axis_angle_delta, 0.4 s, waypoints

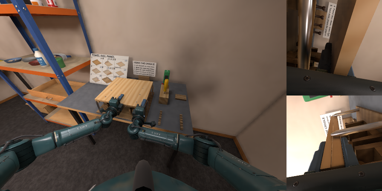R 583 -7 113, 97 -25 1, 0 -1 -100, 28. L 640 147 119, 97 -25 1, 0 1 100, 12. Base. Head 0 38. Camera 117 0 542, 79 0 -62, 0 -100 0

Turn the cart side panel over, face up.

right position: 0.0 0.0 1.2; rotation: 0.25 -0.97 -0.06 1.6; gripper: 5.8
left position: -0.1 0.0 1.8; rotation: 0.03 -1.00 0.00 1.9; gripper: 0.0
base: 0.0 0.0 0.0
head: -0.1 0.0
